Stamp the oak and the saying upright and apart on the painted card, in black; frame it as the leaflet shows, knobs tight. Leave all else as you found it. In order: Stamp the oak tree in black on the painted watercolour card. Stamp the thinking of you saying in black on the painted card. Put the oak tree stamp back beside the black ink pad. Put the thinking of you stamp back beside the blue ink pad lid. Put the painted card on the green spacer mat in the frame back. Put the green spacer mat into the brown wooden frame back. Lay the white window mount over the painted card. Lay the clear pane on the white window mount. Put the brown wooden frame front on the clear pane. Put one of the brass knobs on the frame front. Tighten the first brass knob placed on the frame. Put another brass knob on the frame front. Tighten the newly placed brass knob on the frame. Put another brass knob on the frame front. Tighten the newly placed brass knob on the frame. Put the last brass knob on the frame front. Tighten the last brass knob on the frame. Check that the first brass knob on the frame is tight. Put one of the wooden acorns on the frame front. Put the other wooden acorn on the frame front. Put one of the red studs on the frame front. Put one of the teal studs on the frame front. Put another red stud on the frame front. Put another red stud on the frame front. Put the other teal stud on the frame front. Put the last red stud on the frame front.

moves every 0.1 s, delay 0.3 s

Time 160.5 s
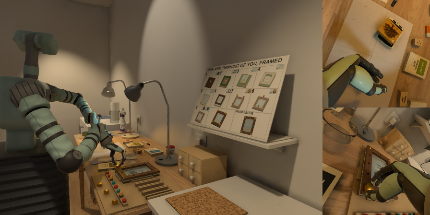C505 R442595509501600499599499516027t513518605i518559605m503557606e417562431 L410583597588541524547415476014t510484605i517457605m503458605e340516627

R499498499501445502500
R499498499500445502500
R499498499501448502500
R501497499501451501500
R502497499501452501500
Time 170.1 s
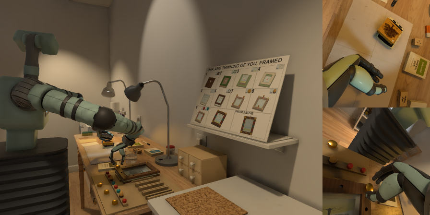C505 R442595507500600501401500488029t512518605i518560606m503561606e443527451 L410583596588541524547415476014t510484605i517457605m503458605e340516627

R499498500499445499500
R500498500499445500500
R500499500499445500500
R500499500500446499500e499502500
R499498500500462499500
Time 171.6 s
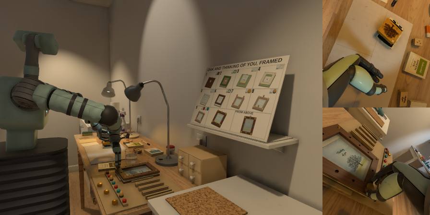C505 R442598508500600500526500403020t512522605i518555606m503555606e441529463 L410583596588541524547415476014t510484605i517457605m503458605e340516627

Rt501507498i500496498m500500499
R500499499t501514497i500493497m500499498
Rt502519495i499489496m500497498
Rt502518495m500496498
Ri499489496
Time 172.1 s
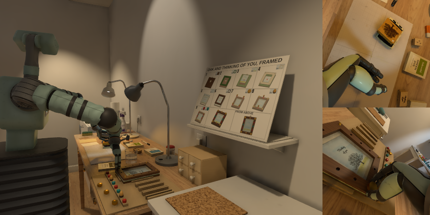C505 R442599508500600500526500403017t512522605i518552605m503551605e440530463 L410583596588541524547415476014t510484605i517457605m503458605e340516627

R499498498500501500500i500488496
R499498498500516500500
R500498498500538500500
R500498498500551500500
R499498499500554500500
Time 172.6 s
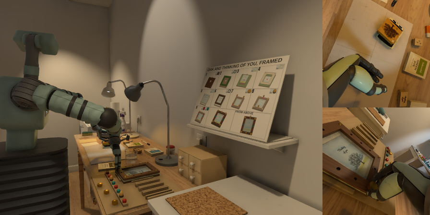C505 R442600508500600500522500402015t512523605i518551605m503550604e440529464 L410583597588541524547415476014t510484605i517457605m503458605e340516627

R499498499501554500500
R499498498501554500500
R499498498500554500500
R499499499500554500500t505517494
R500499499501555500500
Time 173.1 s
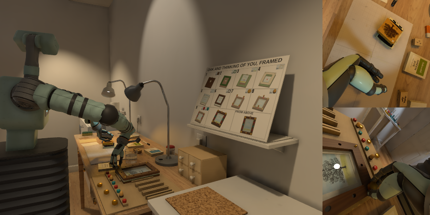C505 R441600508500600500432500426014t510524604i519551605m503551605e442527461 L410583597588541524547415476014t510484605i517457605m503458605e340516627

R500498499501554500500
R500498499501554500500
R500499499501554500500
R500499499501554500500t505516496
R500498499501553500500e494492461
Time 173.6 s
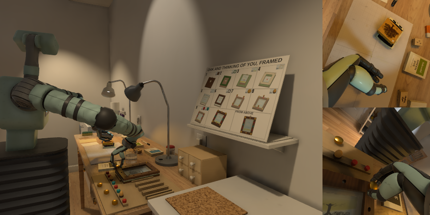C505 R441600508501600499402501521014t511524604i519551605m503551605e442529441 L410583596588541524547415476014t510484605i517457605m503458605e340516627

R500498499501549500500
R500499498501543500500
R499499498501539500500
R498499499501536500500
R498499499501534500500i498486495m501495498
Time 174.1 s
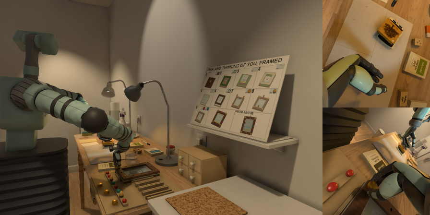C505 R442600508500600498463502593014t513524604i519552606m503551605e440524423 L410583596588541524547415476014t510484605i517457605m503458605e340516627

R499498499501534500500
R499498500501535499500
R499499500500537499500
R499499500500540499500
R499499500500544499500
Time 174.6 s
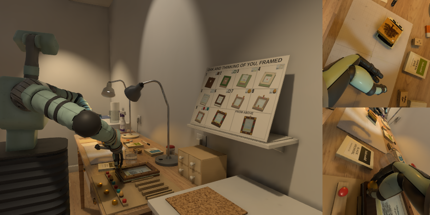C505 R442600508499600499529501596014t513524605i518552606m504551605e434533416 L410583596588541524547415476014t510484605i517457605m503458605e340516627

R499498500500548499500
R500498500500552499500
R500498500500553499500
R499498500499551498500t502517494i499487495m500497499
R498498499499534498500
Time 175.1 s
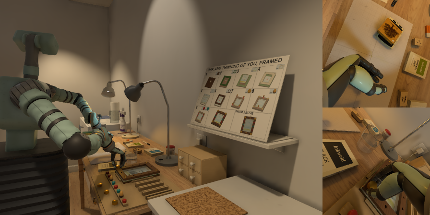C505 R442600508499600500590501543014t513524605i518552606m504550604e422555425 L410583596588541524547415476014t510484605i517457605m503458605e340516627

R498499499499514499500
R499499499
hold
Rt502515496i500488496
R500498499t501507498i500495498m500499499
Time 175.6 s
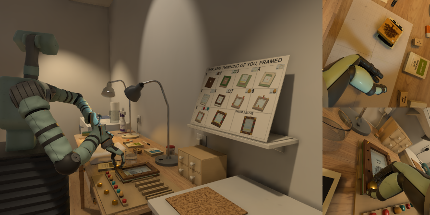C505 R442600508499600500599501483014t513524604i517552605m504551605e408570439 L410583597588541524547415476014t510484605i517457605m503458605e340516627

R500497499t500499500i500501500m500501500
R500496499
R500496499t500499500i499502500m500502500
R499493499500493500500t500499500i500502500m500502500
R499488500500483500500t500497500i500504500m500504500
R499489500501469500500t500495500i500506500m500507500e535469469
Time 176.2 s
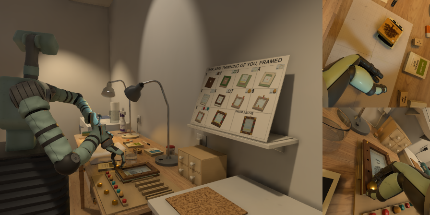C505 R442599508500600500598500483018t513521605i517553606m504552605e408570440 L410583596588541524547415476014t510484605i517457605m503458605e340516627

R499493499501455500500t500497500i500505500e543453457
R499496498500447501500t500499500
R499497498500445501500t500501500
R499498499501445501500
R499498499501444502500
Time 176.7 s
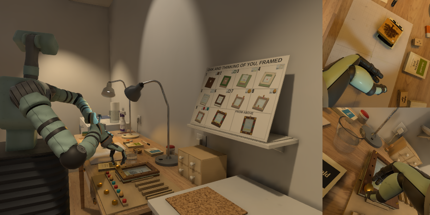C505 R442596509501600499592500538029t513517605i517560606m504559605e424552423 L410583596588541524547415476014t510484605i517457605m503458605e340516627

R499498499501447502500
R500497499501451501500
R502497499501453501500
R502497499500454501500
R500497500500453501500
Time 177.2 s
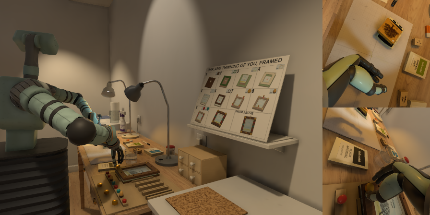C505 R441596508500600499514501599029t513518605i517560606m504560605e436527417 L410583596588541524547415476014t510484605i517457605m503458605e340516627

R499498501501448501500
R499498500501446501500
R498498500500445501500
R498498500499445501500
R499498500499445500500
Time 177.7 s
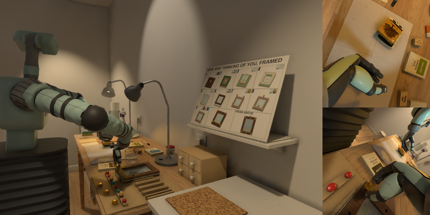C505 R442595508501600500428501570029t513518605i517560606m504560605e442526431 L410583596588541524547415476014t510484605i517457605m503458605e340516627

R500498500499445500500
R500498500499445500500
R499499499499445499500e497494539
R499499499499445499500
R500498499499444499500
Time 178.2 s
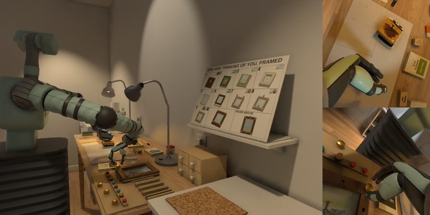C505 R442595508500600501404500472029t513518605i517560606m504560605e443526455 L410583596588541524547415476014t510484605i517457605m503458605e340516627

R500499499500445499500
R499499500500445500500
R500499500499445500500
R500499500499458499500e500501499
R499498499500480499500
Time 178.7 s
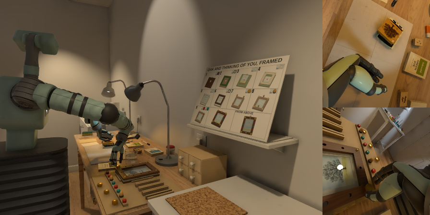C505 R442595508500600501477501403029t513518605i517560606m504560605e441526464 L410583597588541524547415476014t510484605i517457605m503458605e340516627

hold
hold
hold
R500506499t500507500i501493500m500495501
R500512498t500512500i501488500m500489501
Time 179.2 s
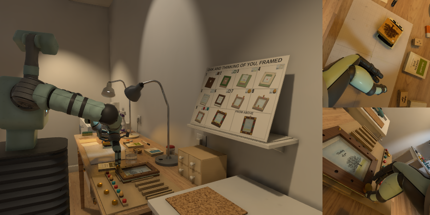C505 R442595508500600500527500404029t513518605i517560606m504560605e442526464 L410583596588541524547415476014t510484605i517457605m503458605e340516627

R499510498t500508500i500492500m500493500
R499506499t500505499i500498499m500500499
Rt501508497i499498498m500502498
Rt501511497i499495498m500499499
Rt501513497i499491498m500495499
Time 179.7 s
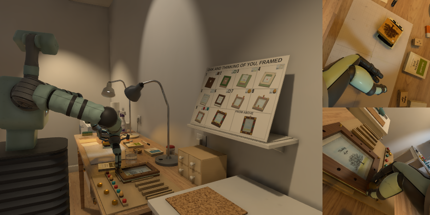C505 R442599508500600500526500403017t513523606i518553606m504553606e440530464 L410583597588541524547415476014t510484605i517457605m503458605e340516627

Rt500513497i500490498m500494499
Rt500514496i500489497
Rt501516495m500495498
Rt501517494m500495498
R499499498500504500500
R499499498500523500500t501518494i499489496m500494498
R499499498500543500500
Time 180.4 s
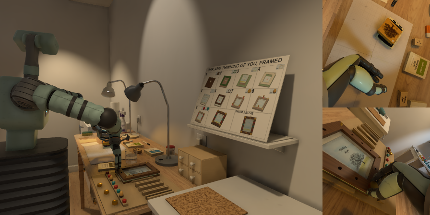C505 R442600508500600500526500403014t513525605i518552606m503553605e440530464 L410583597588541524547415476014t510484605i517457605m503458605e340516627

R499499498501552500500
R499499499501554500500
R498499499500554500500
R498499499500553500500
R498499499501553500500
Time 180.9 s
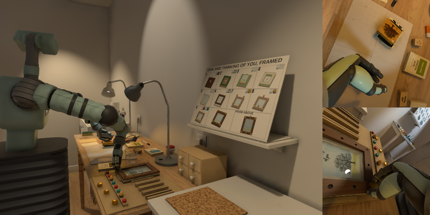C505 R442600508500600500462500408014t512525605i519551605m503553605e441527465 L410583597588541524547415476014t510484605i517457605m503458605e340516627

R499499499501553500500
R499499499501553500500
R499499499501553500500
R499499500501553500500
R499499500501553500500e496498457
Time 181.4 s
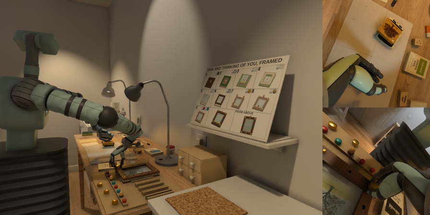C505 R442600508501600499401501487014t512525605i519551605m503553605e443528449 L410583596588541524547415476014t510484605i517457605m503458605e340516627

R499499499501552500500
R500499499501550500500
R500499500501546500500
R500500499500541499500t504518494m501493497
R500499499500537499500
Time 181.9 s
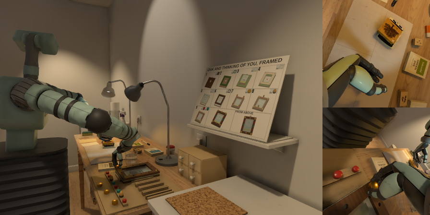C505 R441600508500600499437501578014t511526605i519551605m503553605e440527426 L410583596588541524547415476014t510484605i517457605m503458605e340516627

R499499500501535500500
R499499500501533500500
R499499499501533499500
R500499499500535499500
R500499500500537499500
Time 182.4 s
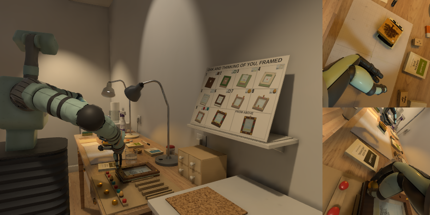C505 R441600508499600499508501600014t512526605i519552605m503553605e437527418 L410583597588541524547415476014t510484605i517457605m503458605e340516627

R500499500500541499500
R500499500499545499500
R501499500499549499500
R501499500499552499500
R500499499499551499500
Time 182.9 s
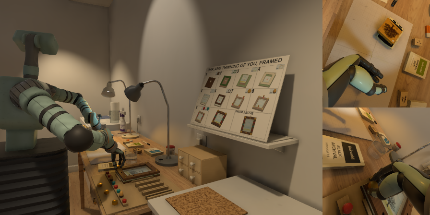C505 R442600508498600501572501569014t512526605i519552605m503553605e427547419 L410583596588541524547415476014t510484605i517457605m503458605e340516627

R500499499498546499500t505518494
R499499498498529499500
hold
hold
hold
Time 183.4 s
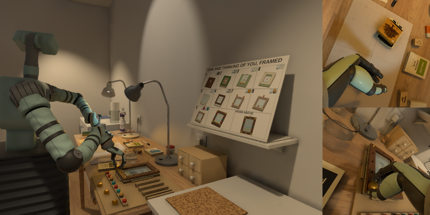C505 R442600509499600501599501487014t511525605i519551605m503553605e408569438 L410583597588541524547415476014t510484605i517457605m503458605e340516627

hold
R500498499t505517495i498491497
Rt502508498i499496499m500497499
R500497499t499500500i501500500m500501500
R500495499500499500500t500499500i500501500
